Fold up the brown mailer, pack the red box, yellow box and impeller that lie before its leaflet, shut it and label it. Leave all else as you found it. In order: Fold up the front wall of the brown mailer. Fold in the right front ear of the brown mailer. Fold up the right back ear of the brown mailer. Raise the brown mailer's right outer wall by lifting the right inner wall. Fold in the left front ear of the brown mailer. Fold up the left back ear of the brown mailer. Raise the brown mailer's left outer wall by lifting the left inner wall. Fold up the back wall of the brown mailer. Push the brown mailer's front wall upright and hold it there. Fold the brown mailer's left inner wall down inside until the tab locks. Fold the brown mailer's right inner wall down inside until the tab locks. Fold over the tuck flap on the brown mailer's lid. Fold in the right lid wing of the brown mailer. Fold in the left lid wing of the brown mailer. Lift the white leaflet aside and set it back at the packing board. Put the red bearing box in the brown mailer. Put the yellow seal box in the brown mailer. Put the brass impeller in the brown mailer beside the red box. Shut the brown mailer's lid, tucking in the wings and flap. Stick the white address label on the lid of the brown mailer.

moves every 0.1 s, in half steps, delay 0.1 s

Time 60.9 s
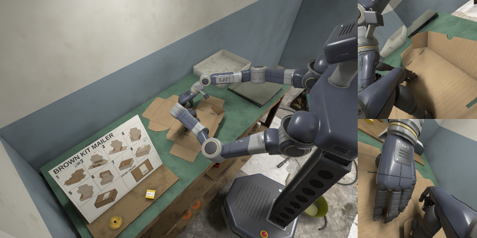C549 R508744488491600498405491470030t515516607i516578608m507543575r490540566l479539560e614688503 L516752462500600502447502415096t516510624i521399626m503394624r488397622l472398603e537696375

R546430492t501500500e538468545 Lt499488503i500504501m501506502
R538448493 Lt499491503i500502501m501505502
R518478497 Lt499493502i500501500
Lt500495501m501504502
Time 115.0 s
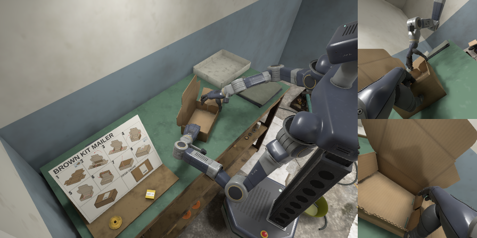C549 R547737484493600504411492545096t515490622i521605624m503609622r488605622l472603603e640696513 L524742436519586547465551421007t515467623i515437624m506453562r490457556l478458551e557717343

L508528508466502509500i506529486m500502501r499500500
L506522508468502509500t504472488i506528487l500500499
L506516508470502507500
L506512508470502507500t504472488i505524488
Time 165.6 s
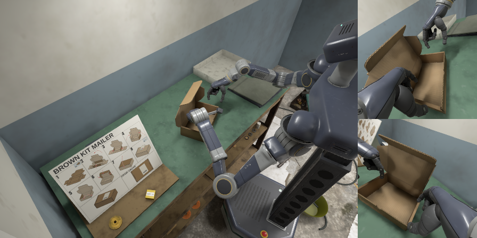C549 R550724481492596473404500527038t515510624i515583626m506543574r490540566l479539560e647705509 L524724437517598512532506405044t515494625i515413626m506456575r490460566l479461560e549707339

R461526424532494491500e410472493 L485490463507468482500
R456538444526494493500e419482483 L485488463509470482500
R451554468520496497500e437494476 L485488463509470484500
R454570488514500499500e461506475 L485488465509468484500
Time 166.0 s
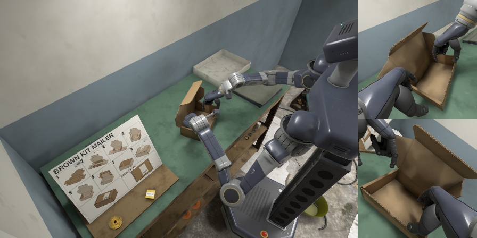C549 R541732469499600495403500523038t515510624i515583626m506543574r490540566l479539560e630701506 L521722430526594523554506416044t515494625i515413626m506456575r490460566l478461560e555711334

R464576499508500498500e479514475 L485490469509468484500
R482574503e497522482 L483492471509468486500
R496566502e511524486 L483492475508470488500e522512489
R504552502e512522488 L479492479510470490500e522512493
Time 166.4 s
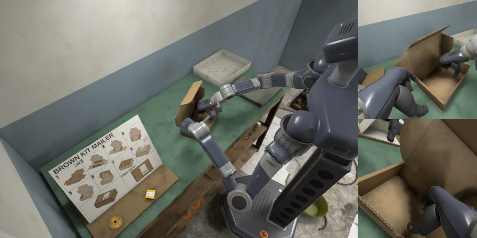C549 R534748468501600500403501523038t515510624i515583626m506543574r490541566l479539560e628705502 L517719423529589536573504432044t515494625i515413626m506456575r490460566l478461560e561714331

R504538502e508514492 L477494481512468490500e526516499
R504524500 L475498485514468493500e526520503
L468500491514468495500
Ri501501500 L464502497514466497500
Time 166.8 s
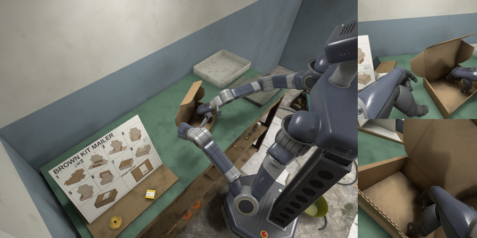C549 R534752468499600500403499523038t515510624i514583625m506543574r490541566l479539560e628705501 L511718420524583551588504452044t515494625i515413626m506456575r490460566l478461560e567718331

L464502499514466499500
L464502499514468499500
L464500499514466499500
Rt500502501i501502501 L464502501514466499500
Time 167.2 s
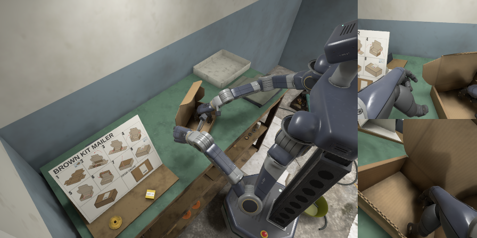C549 R533752468500600500403500523039t515509624i515582625m506543574r490541566l479539560e628705501 L503718420511576564597506476044t515494625i515413626m506456575r490460566l478461560e572723335

Ri501503501 L466502501516466499500
L466502501516466499500
R506524500t500502500 L464502503514466499500
R506524500t500502500i501504500 L464502503514466499500
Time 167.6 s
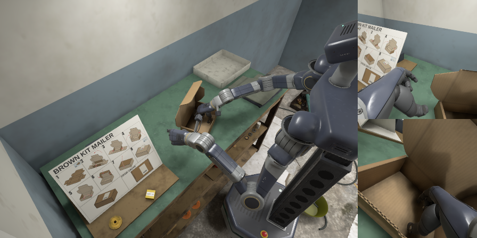C549 R534751468500600500403500523038t515510625i515582626m506543574r490541566l479539560e628705501 L494718420494568573600506503044t515494625i515413626m506456575r490460566l478461560e576727341

L464502501514466501500
Rt500503500 L464502501514468499500
Ri501504500 L464502503516468499500e499504520
L464502503516466499500e497502522
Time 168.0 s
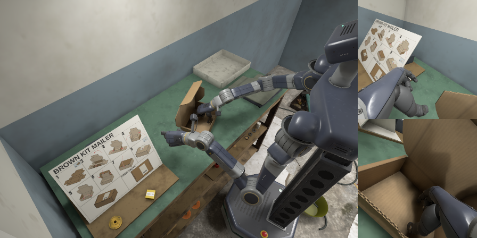C549 R534752468500600500403500523038t515510624i515583625m506543574r490541566l479539560e628705501 L485718420476560577596503528044t515494625i515413626m506456575r490460566l478461560e577729347

L468502505514466499500e493502526
L481502519508468500500e487502530
Ri501504500 L497504532502470500500e483500531
L507500534500476500500
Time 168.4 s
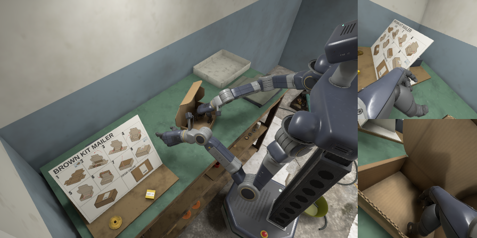C549 R534752468500600500403500523038t515510624i515583625m506543574r490541566l479539560e628706501 L480719423458554573587500550044t515494625i515413626m506456575r490460566l478461560e574729353

L515498529500484500500
Rt499503500 L532498509500486500500
L548498490500486500500
L560496490500484500500t500502499
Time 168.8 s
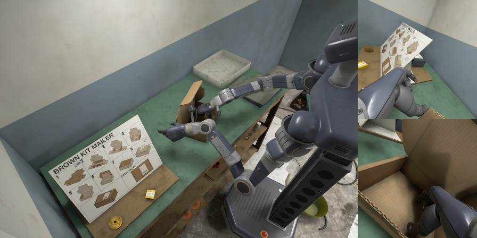C549 R534752468500600500403500523038t515510624i515583625m506543574r490541566l479539560e628705501 L484718426448553567579500561042t515492625i515413626m506456575r490460566l478461560e577730356

L562496498500480500500
L560496514500482500500t501504499
Rt499503501i501504501 L551496524500484500500t501505500
L531498517t501505500
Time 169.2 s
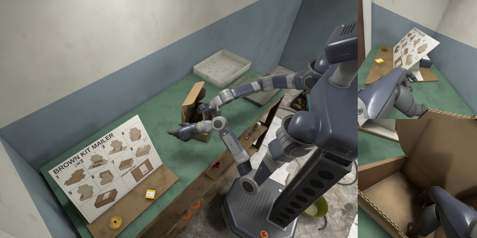C549 R534752468500600500403500523038t515510624i515583625m506543574r490541566l479539560e628706501 L496717426440553560570500571042t514491624i515413626m506456575r490460566l478461560e581732359

L512500508t501505500
L502500502
Ri501505500
L502500504
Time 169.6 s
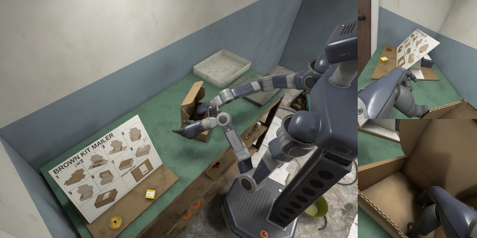C549 R534751468500600500403500523038t515510625i515583626m506543574r490541566l479539560e628705501 L499717428438553558568500573044t515494624i515413626m506456575r490460566l478461560e581732360

Rt499503500 L509500516500508500500
Rt499501500i500502500 L517500531500516500500e498500496
Rt500505500i500494500m500500499r500500499l500500499 L515500531500526500500e508502488
Rt501510499i501489499m500500497r500500497l500500497 L507500522500534500500
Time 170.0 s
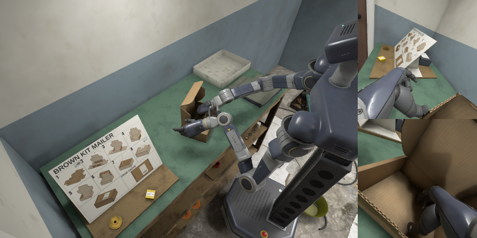C549 R534752468500600500403500523038t515510625i515584625m506543574r490541566l479539560e628705501 L501717432443553563574500567044t515494624i515413626m506456575r490460566l478461560e582732359

Rt501512499i501488499 L501502516500538498500
Rt501511499i501490499m500500497r500500497 L495500514500538500500
Rt501509500i501494500m500500497r500500497l501501498 L493500514500538500500
Rt501507500i501498500m500500497l501501498 L491500514500538500500
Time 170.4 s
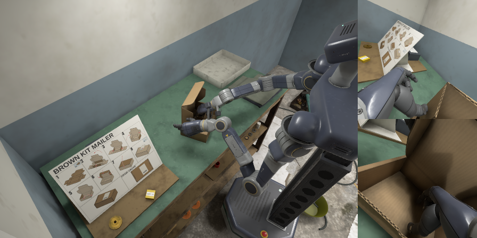C549 R534752468500600500403500523037t515510624i515579625m506543571r490540563l479539557e628705501 L502717435463553576590500544042t515492624i515413626m506456575r490460566l478461560e585733356

Rt500505500i500499500m500500497r500500497l500501498 L491500514500538500500t501506499
Rt500504500i500500501m500501498r500501498 L493500514502538500500
Rt500503500i500501500m500501500r500501500 L495498516502538500500t501506499e465486471
Rm500500502r500500501l501499501 L495500516500538500500t501505500
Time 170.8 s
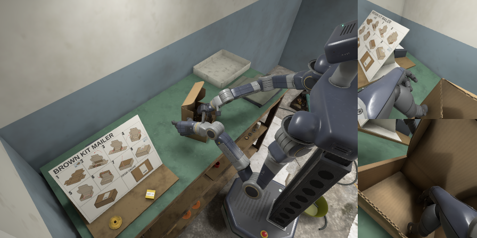C549 R534752468500600500403500523037t514510624i515579625m506544568r490541560l478541554e628706501 L501717439486553584599499517044t515494624i515413626m506456575r490460566l478461560e580731351

Ri500502500r500500502l501499502 L495500516500538500500
Rt501502501i500502501m500499503r500500502 L495500518500538500500t501498501i500503500
Rm500500502r500500502l500500502 L497500518500538500500t501490501i501508500m500500499l501500499
Rm500500502r500500502 L499500518500536498500t501476499i501522498m500500497r500500497l501500498
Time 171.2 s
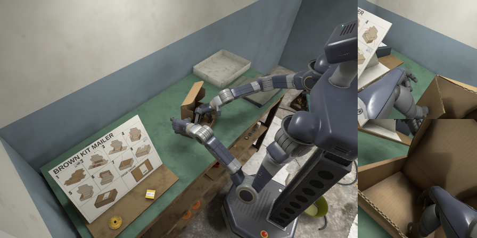C549 R534752468500600500403500523037t515510624i515579625m506543570r490541562l479540556e628705501 L500717442510553584599500488045t515495624i515414626m506456575r490460566l478461560e569725345

Ri500503500 L501500520500536498500t502463494i503533493l501500497
Rm500500501r500500501l500499501 L501500520502536500500m500500497
Rm500500501 L501500518502526500500t500511501i498486502m500500502r500500502l500500502
Rr500500501 L505498518502516500500t500525503i497475504l500500502e476482501
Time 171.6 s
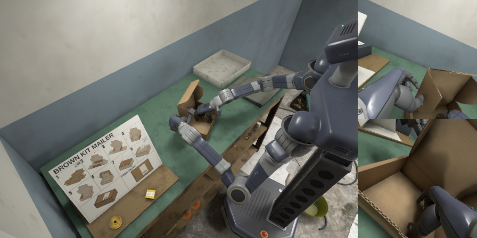C549 R533752468500600500403500523037t514510624i515579625m506543572r490541564l478539558e628705501 L500717445532553578593499463000t515463620i517443621m507456571r491460563l479461557e560719343

L511500518500510500500t501531504i497470504
Rt501501500 L513502517t502514501i499485501l500500501
L508500510i500503500
L504500506500498500500t503498500i501510500
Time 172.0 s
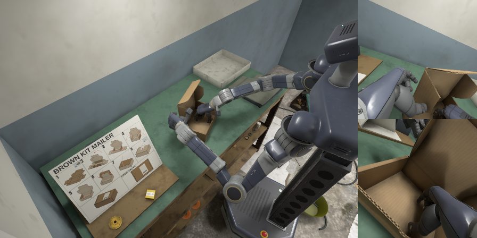C549 R533752468500600499403500523037t515511624i515582625m506543573r490541565l478539558e628705501 L502717447537553576590500457041t514492625i514415625m507456574r491460566l479461559e558717343

L502502506500496500500t503495500i501510500
L502502508t502496500i501502500
L502500508500496500500t500489500i500505500
L502500508t500489500i500505500
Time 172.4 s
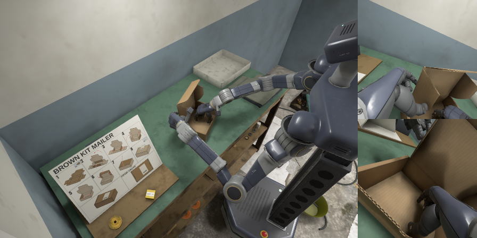C549 R534752468500600500403500523037t514511624i515582625m506543573r490541565l478539558e628705501 L502717448535553577591500458034t516489624i515424625m507456574r491460566l479461560e558718344

L502502508500498500500t500489500
L500502508500498500500t500489500i500501500
L500502508t500488500
L502502508500498500500t500488500
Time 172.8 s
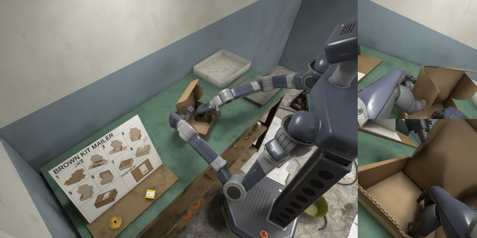C549 R534752468500600500403500523037t514511624i515582625m506543573r490541565l478539558e628705501 L502717450534553578592499460022t515479625i515428626m507456574r491460566l479461560e558718344

L502502508t501488497i501515497m500500499r500500499l500499499
L502502510t501496498i501512498m500500497r499500498l500500498
L502504508t501496498i501513498
L504506506t502495499r500499498l500500498
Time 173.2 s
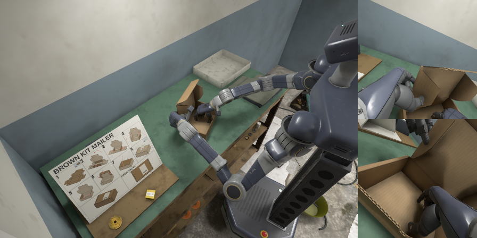C549 R533752468500600500403500523037t514511624i515582625m506543573r490541565l478539558e628705501 L502718451534553578592499461012t514472624i515435624m507456572r490460564l479461558e558718345

L506504506t502491498m500500499r500499498
Lt501490498i501507499m500500499l500499498
Lt500490497i501509498m500500498
Lt500490497i501511497r500500499
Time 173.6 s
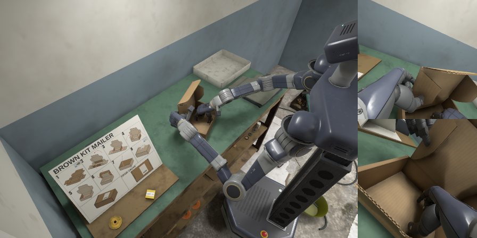C549 R533752468500600500403500523037t514511624i515581625m506543573r490541565l478539558e628705501 L503718452534553578592500461007t515469623i516437625m507456570r490459562l478460556e558718345

Lt501490497i502511496r500500499
Lt501490497i502511496m500500499l501500499
Lt502489497i502511496m500500498r500499498l501499498
Lt501493498i501508498r500500498
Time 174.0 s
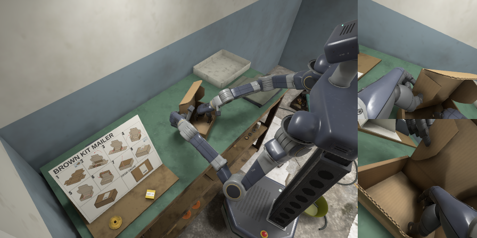C549 R533752468500600500403500523037t514511624i515581625m506543573r490541565l478539558e628705501 L503719452534553578592499461001t515465622i516442623m507456569r490459561l479460555e558718345

L502498498t500499500i500501500m499500500r500500499l499500500
L504498494t500503500i500497500m500500502r500501501l500501501
L504498492t500504500i500496500
L504496490t500504500i500497500r500500501l500500501
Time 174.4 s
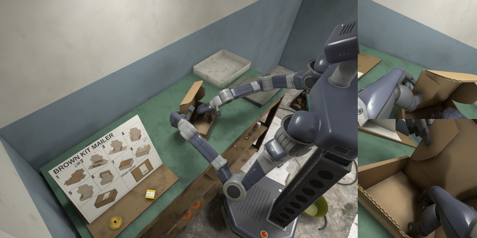C549 R533752468500600500403500523037t514511624i515582625m506543573r490541565l478539558e628705501 L503718451534553578592500461003t515466622i516440624m506456569r490459561l478460555e559719345

L503488480
L499478468
L498474458t501500500
L498474458i500503499
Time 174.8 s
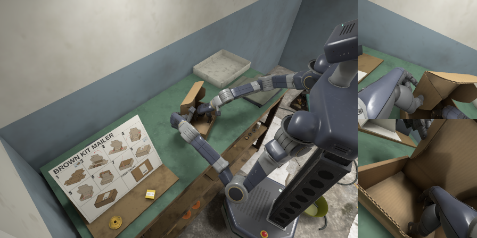C549 R533752468500600500403500523037t514511624i515582625m506543573r490541565l478539558e628705501 L503715446534553578592500461009t514470622i516435625m507456569r490459561l478460556e560719342

L499484474
Lt500502501i500499500m500500501r500500502l501500501
Lt500504501i500496501m500500502l501501502
L500500502t500504501i499495501m500501503r500501503l501501503
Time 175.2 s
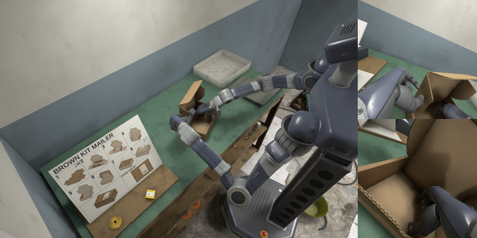C549 R534752468500600500403500523037t514511624i515582625m506543573r490541565l478539558e628705501 L503712441534553578592500461009t515471623i516437624m507456570r490459562l478460556e561719340

Lt500504501i499496501m499501503r500500502
Lm499500502r500500502
hold
Li500499500m500499501
L500498502
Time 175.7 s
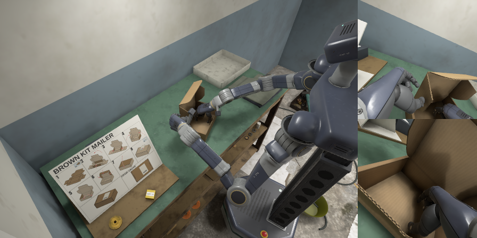C549 R534752468500600500403500523037t514511624i515582625m506543573r490541565l478539558e628705501 L503712441534553578592500461016t515475624i515432625m506457573r490459565l479461559e561718340

hold
hold
hold
L496504502t501511500i500491500
L492508504t501516500i500485500r500500501l500500501
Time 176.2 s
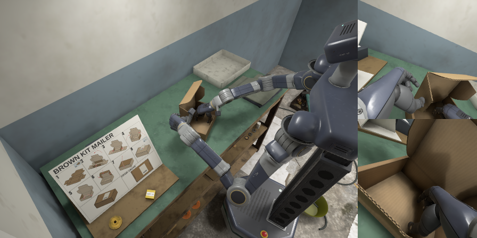C549 R534752468500600500403500523037t514511624i515582625m506543573r490541565l478539558e628705501 L503712441534553578592499461019t515477624i515430625m506456574r490459565l479461559e560718340

L490510506500502500500t500514500
L490510506t500509500
L490508504t500503500i500497500m500500501
L490508504500500500500
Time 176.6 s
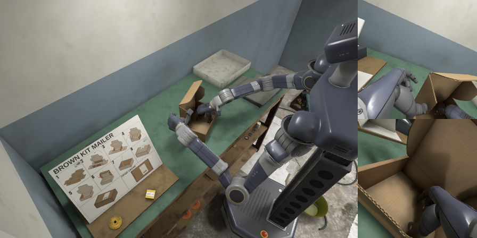C549 R534752468500600500403500523037t514511624i515582625m506543573r490541565l478539558e628705501 L500714442535553578592499460040t515491624i515416625m506456574r490459566l479461560e559718341

L490508506500502500500
L490508506
L490508504e490494500
L494508506500502500500e490494500
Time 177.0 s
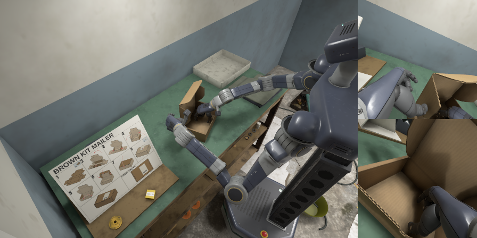C549 R534752468500600500403500523037t514511624i515582625m506543573r490541565l478539558e628705501 L498716443535553577591499459040t515491624i515416625m506456575r490459566l479461560e558717342

L505506520500504500500e492496508
L519502537500506500500t500495500i500505500e491498514
L519502535t500494500i500506500m500500499e491498514
L511502524500502500500t501482498i501517498m500500497r500500498l500500498
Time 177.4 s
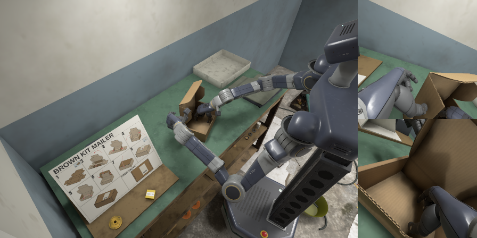C549 R534752468500600500403500523037t514511624i515582625m506543573r490541565l478539558e628705501 L500717448538553576590499456035t515488624i515419625m506456574r490459566l479461560e556716344

L507500514t503469494i503529494r500500497l501500497
L504500508t503469493i503528493m500500497
L502502506m500500497r500500497l501499497
L502500506t499516504i498484504m500500502r500500502l500500502
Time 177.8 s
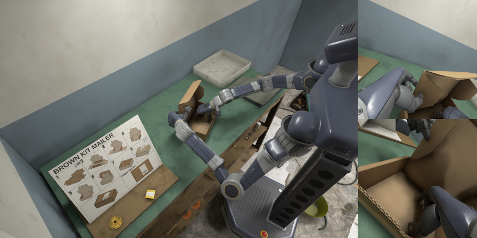C549 R533752468500600500403500523037t514511624i515581625m506543573r490541565l478539558e628705501 L501717450538553576589499455000t517463620i517442622m506456570r490459563l479461557e555716345

L504500506500498500500t498522504i497479504m500501503r500500502l500500502
L504500508t498517504i497484504l500501502
L502502508500498500500t499507502i499500501m500500502r500500502l500500501
L502502506500496500500t500500501i500507500l500500501
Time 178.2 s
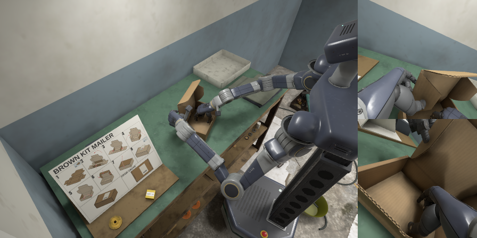C549 R534752468500600500403500523037t514511624i515582625m506543573r490541565l478539558e628705501 L501717451537553576590499456026t514482625i514425626m506457573r490460565l479461559e555716345

L502502508t500498500
L502502508500498500500t501494499i501507499
L500502508t501495499i500507499
L500502508t501497499
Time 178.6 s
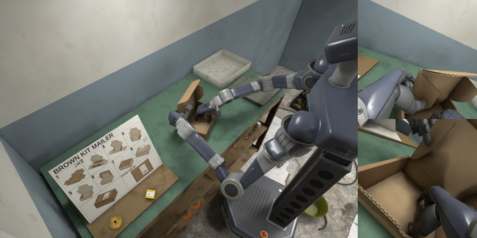C549 R534752468500600500403500523037t514511624i515582625m506543573r490541565l478539558e628705501 L502717453536553577591499458019t514479625i515434625m506457574r490460566l479461559e556717346

L500500508t501491498i500506498m500500499r500500499l500500499
L502502508i501504499m500500498r500500498l500500498
L504504508t501491499i501504499m500500497r500500497
L506506508
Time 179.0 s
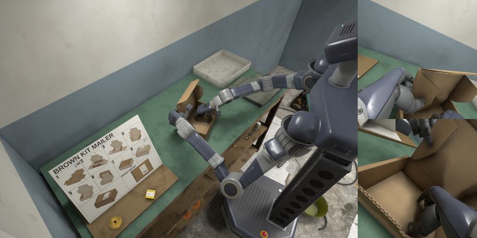C549 R533752468500600500403500523037t514511624i515582625m506543573r490541565l478539558e628705501 L501718454536552577591500458011t515474624i516439624m506456572r490460564l478461558e555717347

L508504508
Lt500495499i500503500
Lt500495499
hold
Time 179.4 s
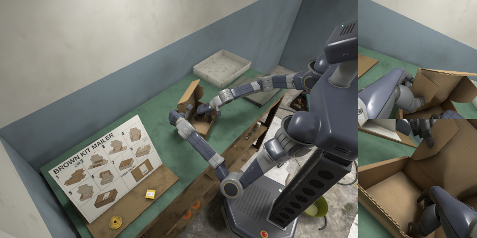C549 R533752468500600500403500523037t514511624i515581625m506543573r490541565l478539558e628705501 L502718454536552577591500458008t515472624i516441624m506456570r490460563l478461557e556717347

Lt500493499i500505499l500499499
Lt500492498i501506498r500500499
Lt500491498i501508498m500499500
Lt500494498i501506498m500499500
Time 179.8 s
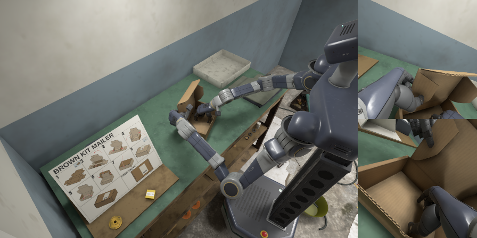C549 R533752468500600500403500523037t514511624i515581625m506543573r490541565l478539558e628705501 L502718454536552577591500458004t515469623i516442624m507457569r490460563l478460557e556717347

L506502502t500499500i500502500m500500501
L508500498t500503500i500498500r500500501
L508500496t500505500i499497500
L506498494t500505500i499496500
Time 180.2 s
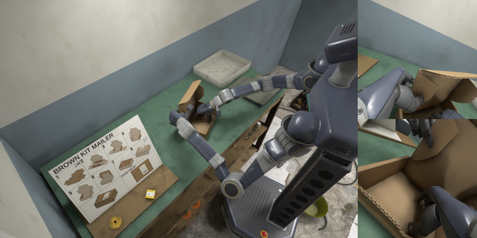C549 R533752468500600500403500523037t514511624i515582625m506543573r490541565l478539558e628705501 L503718453536552577591500458008t515471623i516440625m507456570r491460563l478460557e556717346

L503488482t501505500i500496500
L499478466
L496474458i500499500
L496474458i500501499
